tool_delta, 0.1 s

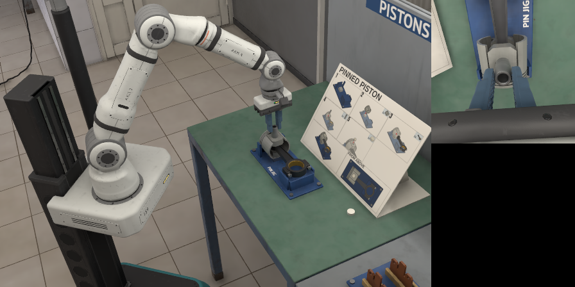R 84 1002 1358, 1 100 0, -92 1 -40, 21. Camera 1136, -6 61 79, 99 10 0

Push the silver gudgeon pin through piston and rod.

R501501506500500500488
